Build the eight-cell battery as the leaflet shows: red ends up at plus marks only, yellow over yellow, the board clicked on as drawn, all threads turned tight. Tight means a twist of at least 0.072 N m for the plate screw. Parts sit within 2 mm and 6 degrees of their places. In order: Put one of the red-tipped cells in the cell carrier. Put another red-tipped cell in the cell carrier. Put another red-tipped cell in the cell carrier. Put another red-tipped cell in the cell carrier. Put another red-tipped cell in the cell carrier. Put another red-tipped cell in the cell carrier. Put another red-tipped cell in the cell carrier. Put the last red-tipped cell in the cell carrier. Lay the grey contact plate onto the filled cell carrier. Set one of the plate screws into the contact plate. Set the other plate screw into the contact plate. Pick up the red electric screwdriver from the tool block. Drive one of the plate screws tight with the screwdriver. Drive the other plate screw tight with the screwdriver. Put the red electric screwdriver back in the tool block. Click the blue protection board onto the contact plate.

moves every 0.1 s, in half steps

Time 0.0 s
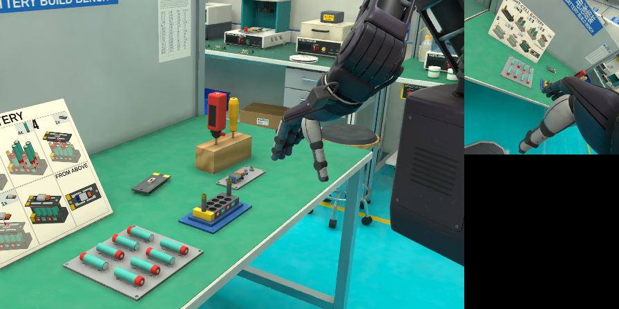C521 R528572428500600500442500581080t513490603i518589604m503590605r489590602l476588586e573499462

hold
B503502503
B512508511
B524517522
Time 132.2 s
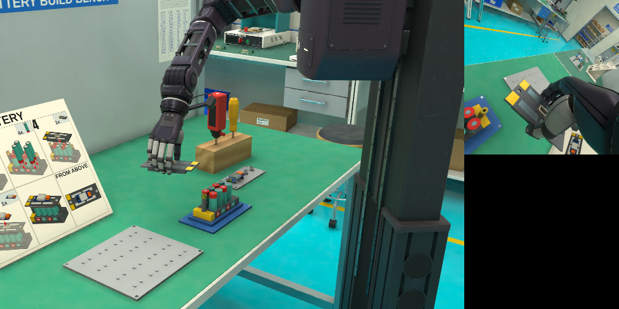C521 R470613527500600500476500403045t513510604i517568605m503568605r490569602l477566592e496531598

Rt499518497i501491499r500496500 B499541422
B499542419
B499542419
B498541420
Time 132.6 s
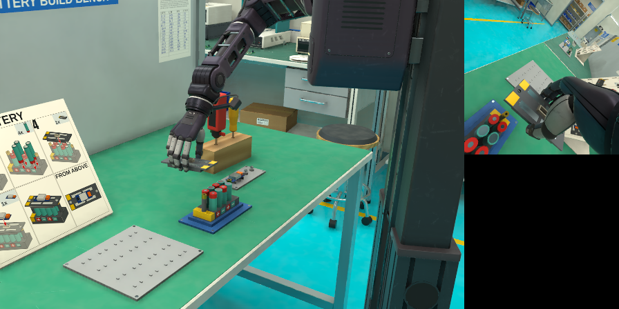C521 R482613531500600500451500413045t512510604i518568605m503568605r490569602l477566592e523531594

B498541421
B499539425
B499537428
B498534433
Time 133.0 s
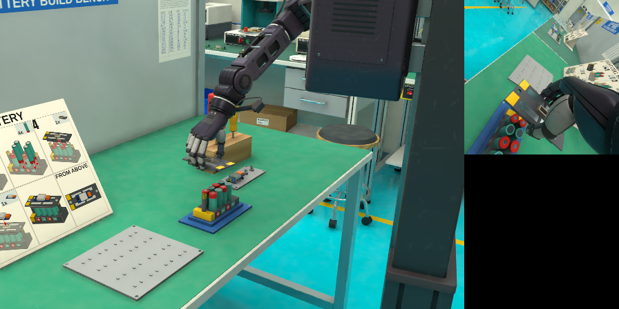C521 R493613533500600500432500426045t512510604i518568605m503568605r490569602l477566592e547531585

B498531440
B498527448
B499523455
B499519463
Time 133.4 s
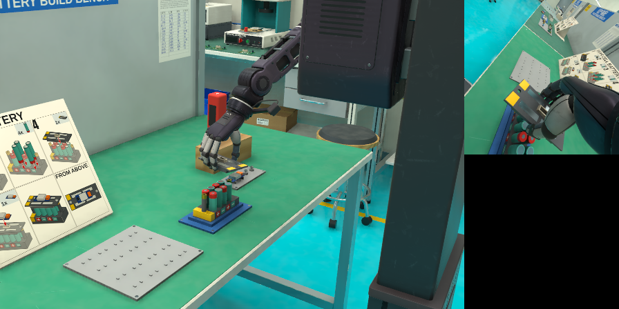C521 R500613532500600500423500436045t512510604i518568605m503568605r490569602l477566592e563531575

B499514474
B499509484
B500504492
hold
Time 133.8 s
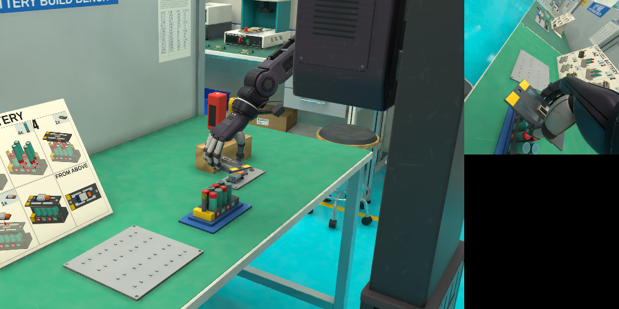C521 R502613532500600500419500441045t512510604i518568605m503568605r490569602l477566592e568531571

Rt501518497i499491499
hold
hold
hold
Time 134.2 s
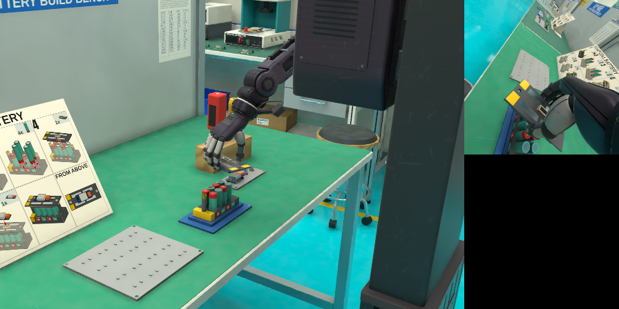C521 R502613532500600500419500441045t513510604i518568605m503568605r490569602l477566592e568531571

hold
hold
R498502499500506500500
R498504499500514500500
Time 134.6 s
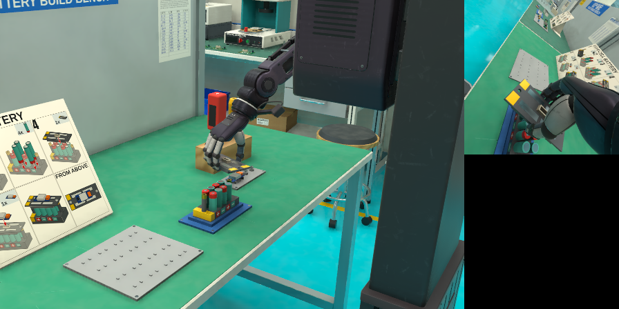C521 R502614532500600500419500442045t513510604i518568605m503568605r490569602l477566592e568531571

R497508501502524501500
R497512503502534501500
R494516504502544501500
R494520506502550501500
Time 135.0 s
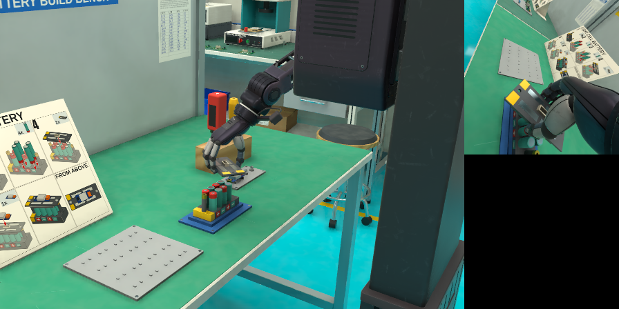C521 R501617533500600501406500466045t513510604i518568605m503568605r490569602l477566592e573538569

R493520508504552501500
R493520508504554501500
R491520508502554501500
R491520508502554501500
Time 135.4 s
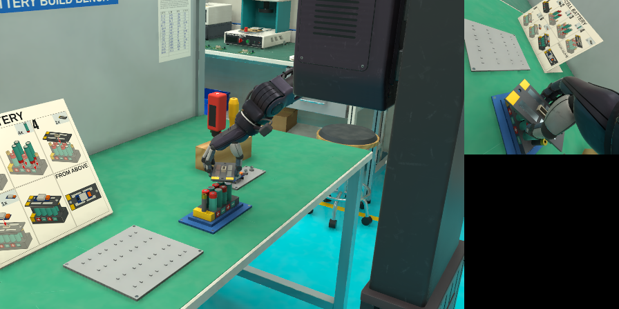C521 R499621536501600502400501504045t513510604i517568605m503568605r490569602l477566592e576548564

R491520508504554501500
R492520506504552501500e488540479
R494518506502548501500
R494516504503540499500
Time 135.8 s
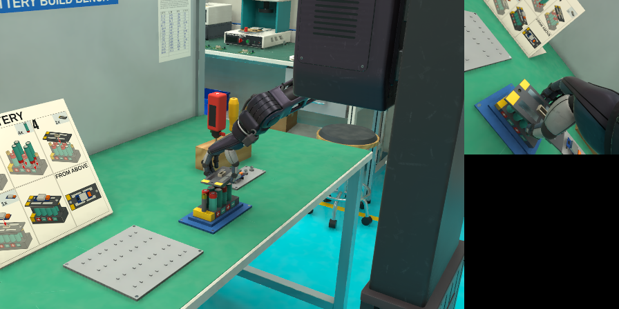C521 R498625538501600503408500539045t513510604i517568605m503568605r490569602l477566592e575557560

R495512503503530499500
R496508501502520501500
hold
hold
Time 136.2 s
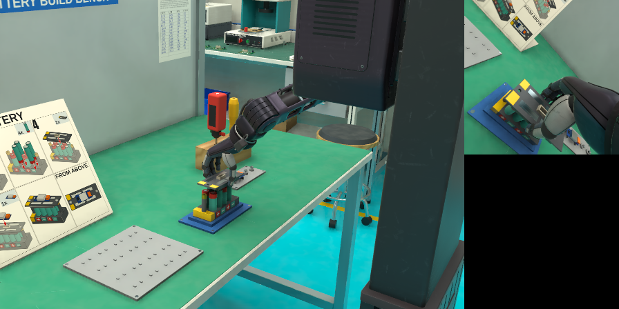C521 R497626538501600504413499550045t513510604i518568605m503568605r490569602l477566592e573561557

hold
R496502499501500498500t499518497m500494498
R494506500503500497500
R490510499503500497500
R490512499503500497500
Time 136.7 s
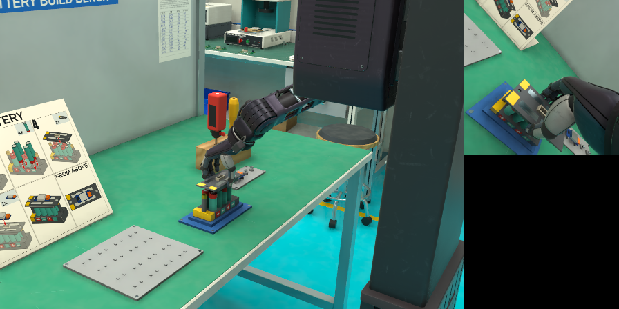C521 R496628538503600505413500550045t513510604i517568605m503568605r490569602l477566592e571562557

R492512499
R496512501
R498512499
R499510497
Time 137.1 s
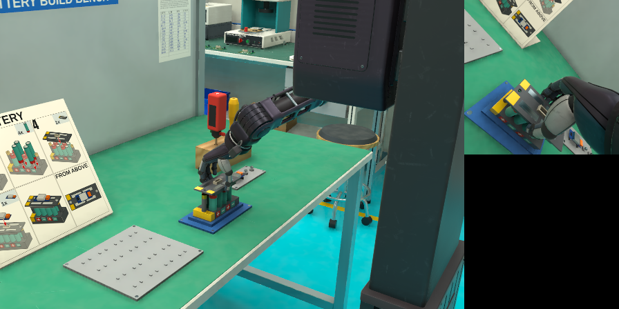C521 R495630539504600506413500550045t513510604i517568605m503568605r490569602l477566592e570563556

R499508497
hold
R501502498
hold
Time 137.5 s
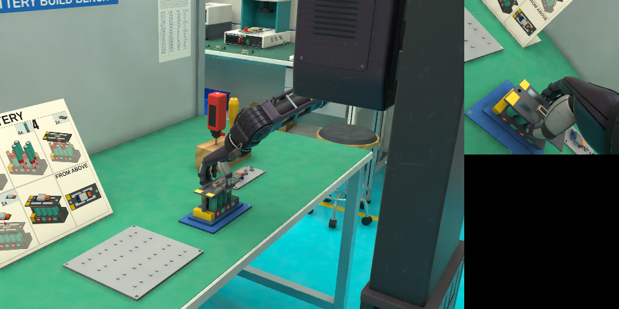C521 R495632539504600506413500550045t513510604i517568605m503568605r490569602l477566592e570564555

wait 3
Rt500509499i500496500m500498500r500498500
Rt500499500i500499500m500499500r500499500
Rt500498500i500502500m500502500r500502500l500502500
Rt500496500i500504500m500504500r500505500l500505500
Rt500493500i500509500m500509500r500509500l500511499
